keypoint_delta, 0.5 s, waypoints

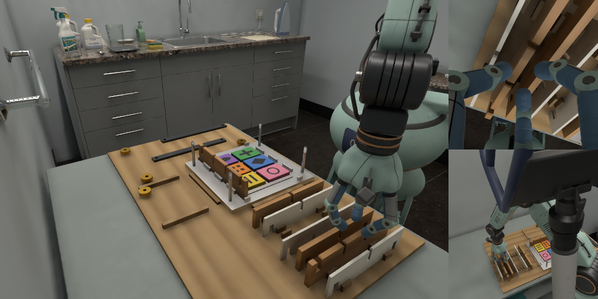R 228 352 394, 0 100 1, -53 0 85, 27, tips 0 -22 146, 19 11 146, -18 11 146. Base. Camera 446, 0 46 89, 100 1 0

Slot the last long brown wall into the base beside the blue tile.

R500532502503500494498501501t500499500i500500500m500500500 B500500500
